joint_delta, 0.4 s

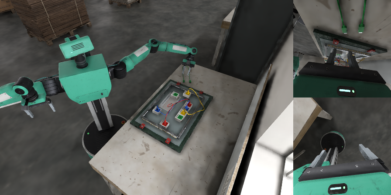R joints 123 65 -80 131 -51 109 -106, 333 -276 299, 0 0 -100, 0 -100 0, 110. L joints 80 120 -101 54 146 -98 63, 103 844 78, 48 -52 -71, 73 69 0, 38. Torso joints 588. Base. Camera 1141 92 1053, -66 23 -72, 36 93 -3

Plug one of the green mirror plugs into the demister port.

R501499500499501501500500 L659567458532464561617500 T499 B500500500
